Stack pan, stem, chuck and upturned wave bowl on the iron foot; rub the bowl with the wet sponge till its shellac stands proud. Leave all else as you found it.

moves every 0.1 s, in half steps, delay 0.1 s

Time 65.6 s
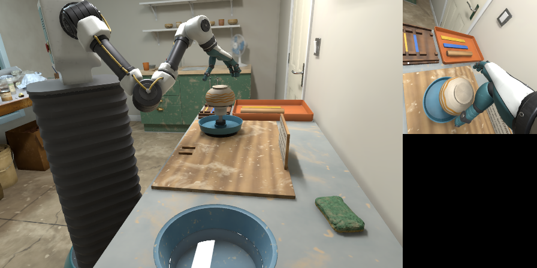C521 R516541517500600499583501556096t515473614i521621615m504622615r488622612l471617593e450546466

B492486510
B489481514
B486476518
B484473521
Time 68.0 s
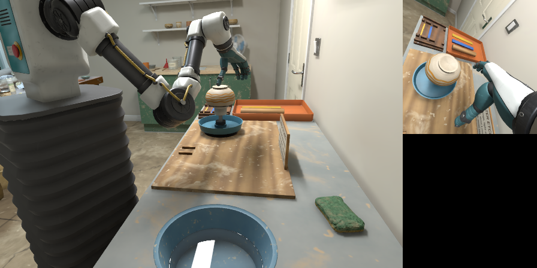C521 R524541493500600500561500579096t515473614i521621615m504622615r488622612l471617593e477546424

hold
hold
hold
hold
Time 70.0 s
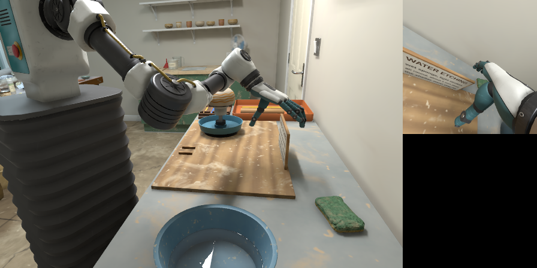C521 R555567432506599489590490457096t515473614i521621615m504622615r488622612l472617593e477532387

R547532392509558489500
R541528391511558488500
R537524389512558490500
R531518389514558488500
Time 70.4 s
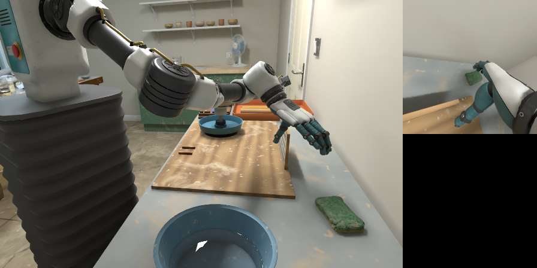C521 R566576406510599494559489420096t515473614i521621615m504622615r488622612l472617593e480521381

R526514389514558488500
R518510395514554488500
R512508403514552488500
R507504423512542490500
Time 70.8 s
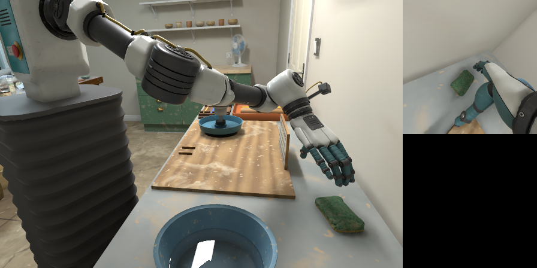C521 R571579386516599499526495404096t515473614i521621615m504622615r488622612l472617593e482516379

R506500445508530493500
R502498469502518496500
R500498484500510497500
hold
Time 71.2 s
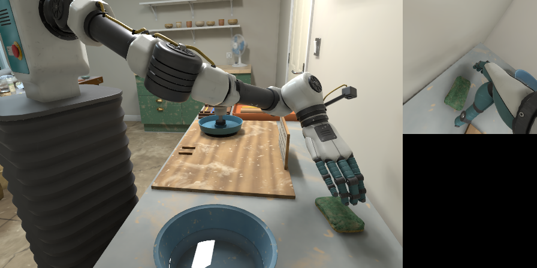C521 R573580375520598501506500400096t515473614i521621615m504622615r488622612l472617593e484515380

R496496498
hold
hold
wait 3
R494492502
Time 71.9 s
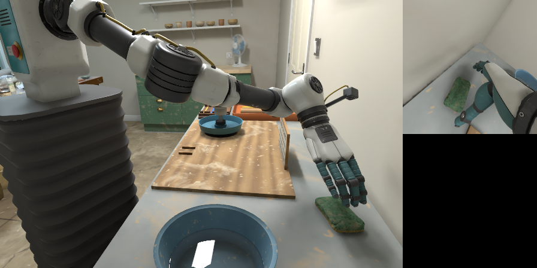C521 R573580374521598501505499400096t515473614i521621615m504622615r488622612l472617593e484515380

hold
hold
hold
R499520498t500501500i500498501r500499501l500500499
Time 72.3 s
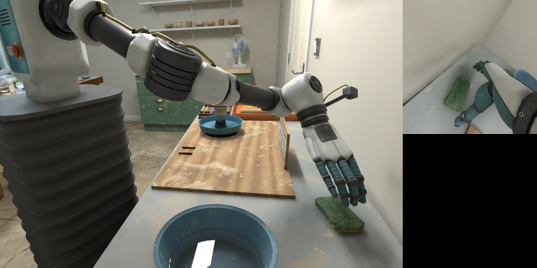C521 R573580375521598501505500400096t515473614i521621615m504622615r488622612l472617593e484515379

R500544497i500499500m500499501
R497562500i500499500
R497562500
R497552500
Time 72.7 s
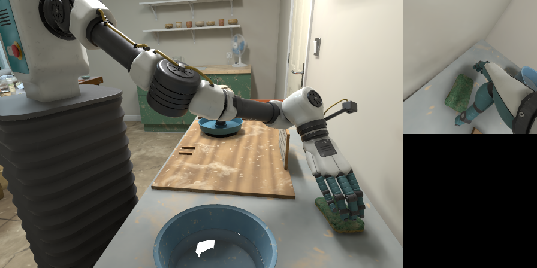C521 R573590374520598501505500400096t515474615i521620615m504621616r488621613l472615595e482524386

R496540501
R496522501
R496512501502500499500
hold
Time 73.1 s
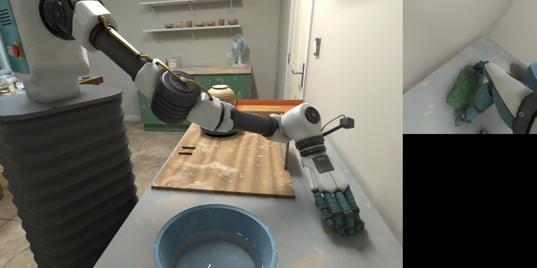C521 R574598374520598501505500400096t515474614i521619615m504621616r488621613l472615595e482531394

hold
hold
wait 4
R497494500t500508506i500490507m500488508r500488508l500489508
Rt500512507
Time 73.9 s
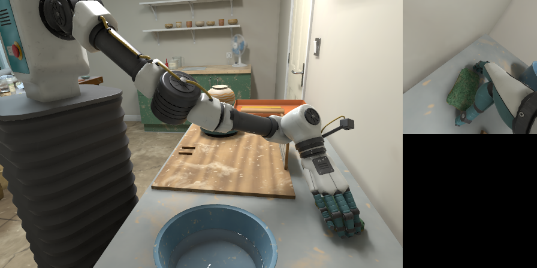C521 R574599374521598501505500400096t515474615i521619615m504620617r488621613l472614595e482531394

Rt500510506i500488507m500487507r500487507
Rt500506503i500494503m500494502
Rt500506502i500495502m500496501r500496501
Rt500507502i500498500m500499500r500496500l499500500
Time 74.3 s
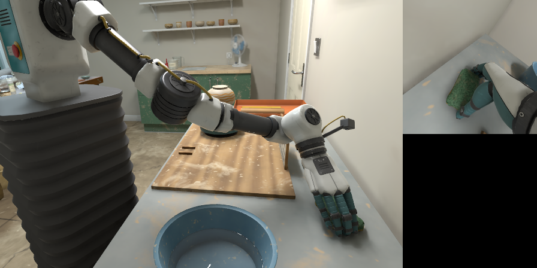C521 R574599374521598501505500400096t515485622i521607623m504607625r488606622l473602604e482531394

Rt500518504i500493502m500495501
Rt501529504i500487503m500492501
Rt501535504i500481505m500487501r500496500l500499501
Rt501531500i500481504m500486500r500492500l500496502
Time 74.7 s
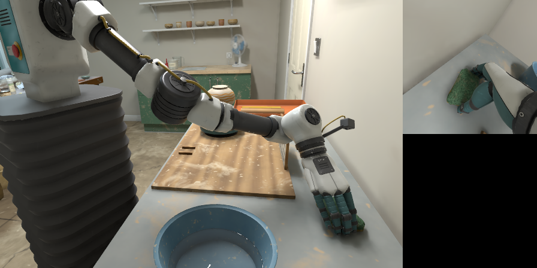C521 R574598374521598501505500400089t515499625i521602625m504604625r488603622l472600605e482531394

R496494501t501522498i500485502m500489500l500496502
R495492504t501516497i500486500m500489500r499494500l500495502
R497490503t502525489i500473494m500476498r499485500l500486503
R496490501r500478500l500479502
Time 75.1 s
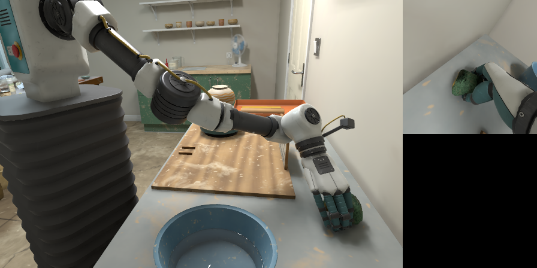C521 R574598374521598501505500400044t516527626i521584628m505589625r488594622l472595607e482531394

R496490501t502520490i499478494m500480497r500478500l500479501
R496490501t501510496r500484500l500485500
Rm500493499r500490500l500491500
R496492501t501509497i500490497m500495499r500493500l500494500
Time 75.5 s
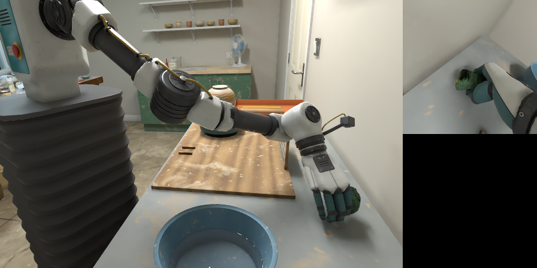C521 R574597374521598501505500400001t516546617i520562623m505563623r487569622l472570609e482531393

Rt502510496i500490497r500495500l500495500
R497492500t502511495i500489497m500496499
Rt502512495i500489497m500496500r500497500l501497500
Ri500488497m500496500l501498500
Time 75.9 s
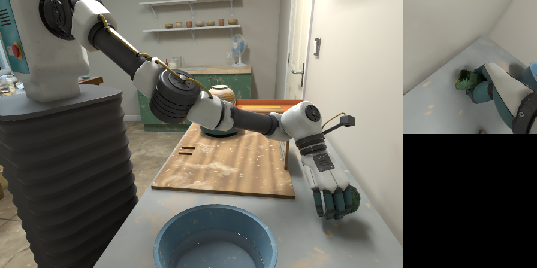C521 R574597374521598501505500400000t516546618i521561623m504560622r487561622l472563609e482530392

R497494503t502513494m500496499r500497500l500498500
Rt503514494i499486496m500495499r500497500l500497500
Rm500495499
Rm500495499r500498500l500498500
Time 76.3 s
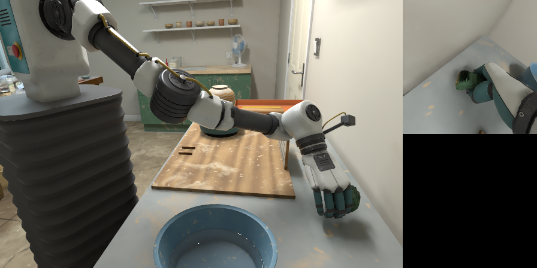C521 R574596374521598501505500400000t515547619i522560624m504558623r487558622l472560609e482530392

Rt503515493i499485495m500494498r500498500l500498500
Rt503516493
Rl500498500
Rt503517492i499484494m500495498r500499500
